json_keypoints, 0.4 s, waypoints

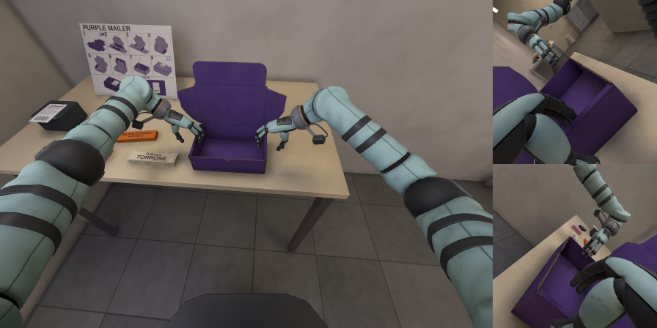R 571 -73 907, 3 17 -98, 19 97 18, 48, tips 13 9 104, 18 70 105, 4 70 105. L 634 193 870, -1 -11 -99, 7 99 -11, 48, tips 13 -9 104, 18 -70 105, 3 -70 105. Base. Head 0 42. Camera 161 -1 1329, 62 0 -78, 0 -100 0
{"right": {"points": [567.2, -93.8, 1025.4, 564.6, -105.9, 901.3, 577.3, -40.2, 913.2], "thumb": [12.9, 9.0, 104.3], "index": [17.8, 69.7, 105.4], "middle": [3.7, 69.6, 105.1]}, "left": {"points": [634.9, 206.2, 989.6, 636.7, 227.3, 866.7, 631.8, 159.5, 874.0], "thumb": [12.6, -8.8, 104.3], "index": [17.7, -69.9, 105.4], "middle": [3.2, -69.8, 105.1]}, "base": [0.0, 0.0, 0.000], "head": [-0.002, 0.734]}

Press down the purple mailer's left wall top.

{"right": {"points": [567.4, -93.3, 1025.4, 564.9, -105.5, 901.3, 577.6, -39.8, 913.2], "thumb": [13.0, 9.5, 104.3], "index": [17.8, 70.2, 104.7], "middle": [3.7, 69.6, 105.0]}, "left": {"points": [634.5, 205.7, 993.1, 636.4, 227.0, 870.1, 631.5, 159.3, 877.3], "thumb": [12.5, -9.1, 104.3], "index": [17.7, -69.5, 105.4], "middle": [3.2, -69.5, 105.2]}, "base": [-0.1, 0.0, 0.000], "head": [-0.005, 0.732]}
